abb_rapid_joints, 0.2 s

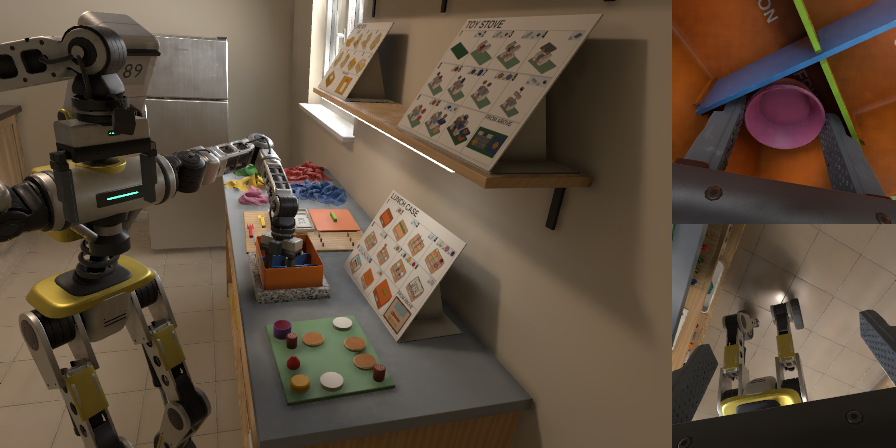R joints 153 27 -129 75 141 -104 34, 422 -198 453, 0 0 -100, 0 -100 0, 110. L joints 65 99 -87 131 -95 66 132, 266 354 53, 2 -14 -99, 98 17 0, 57. Torso joints 389. Base. Camera 1041 -544 697, -51 78 -37, 82 57 7
T_ROB_R: MoveAbsJ [152.6,27.0,-128.9,74.6,141.2,-103.5,34.4], vmax, fine, tool0;
T_ROB_R: g_MoveTo 110.0;
T_ROB_L: MoveAbsJ [65.4,99.1,-87.2,131.2,-95.3,65.9,131.8], vmax, fine, tool0;
T_ROB_L: g_MoveTo 57.4;
Set_torso [388.9];
Set_base [0.0,0.0,0.0];

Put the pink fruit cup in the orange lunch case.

T_ROB_L: MoveAbsJ [65.0,98.8,-87.5,131.0,-95.8,65.4,131.9], vmax, fine, tool0;
T_ROB_L: g_MoveTo 56.5;
